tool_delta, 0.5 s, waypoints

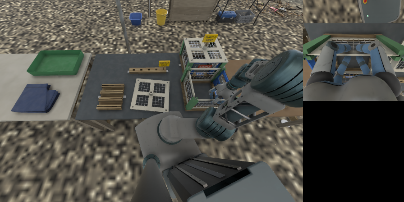R 440 622 316, 0 100 0, -72 0 70, 29, tips 0 -24 157, 24 0 158, 0 24 158, -24 0 158. Base. Camera 1534, 0 90 44, 100 0 0

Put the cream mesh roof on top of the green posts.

R501506464500500501499t500500500i500500500m500500500r500500500 B500500500
